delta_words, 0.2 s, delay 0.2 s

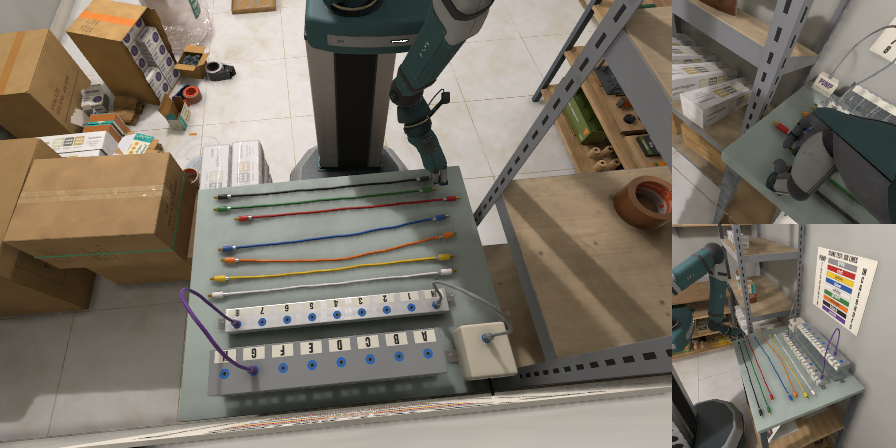R 239 807 533, 28 96 2, 22 -4 -98, 11, tips 18 28 107, 18 66 108, 7 43 74. Base. Camera 827, -3 90 44, 100 3 0

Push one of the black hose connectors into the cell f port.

R left 11 down 23 near 1 cw 1 close 1t500500500m500500500 B500500500
